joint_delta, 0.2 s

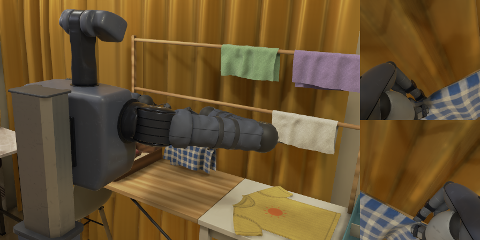R joints 77 50 -85 107 40 -60 79, 613 -173 158, 16 19 -97, 98 -11 14, 0, tips 14 38 124, 16 52 126, 7 45 63, -10 43 56, -22 42 51. L joints 87 28 -98 94 46 -53 80, 635 21 157, 11 -22 -97, -98 11 -14, 0, tips 13 -38 124, 18 -52 126, 7 -45 63, -10 -43 56, -22 -41 51. Torso joints 697. Base. Camera -715 -689 680, 86 43 -28, 46 -89 4

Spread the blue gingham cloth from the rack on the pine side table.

R500500500500500499500500t503514495i502486494m500500500r500500500l500500500 L500501500501500500500500t503487495i502516494m500500500r500500500l500500500 B500500500
